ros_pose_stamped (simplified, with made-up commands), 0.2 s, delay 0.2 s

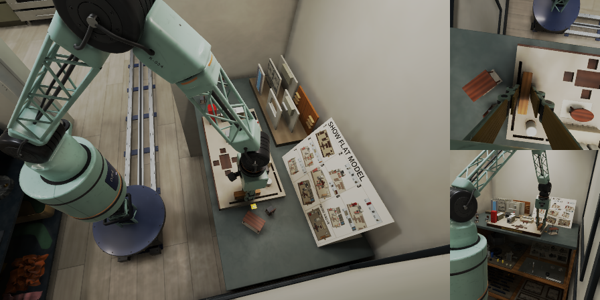R 719 -288 56, 0 0 -100, 8 100 0, 33. Base. Camera 540 -605 949, 14 52 -84, 96 -28 -1
pose: {position: {x: 0.7193, y: -0.2882, z: 0.0562}, orientation: {x: 0.042, y: 0.999, z: -0.001, w: 0.001}}
gripper: {position: 0.0332}
base: {forward: 0.0000, left: 0.0000, turn_left: 0.000}

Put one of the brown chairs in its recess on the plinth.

pose: {position: {x: 0.7228, y: -0.2929, z: 0.0880}, orientation: {x: 0.042, y: 0.999, z: -0.001, w: 0.000}}
base: {forward: 0.0000, left: 0.0002, turn_left: 0.000}
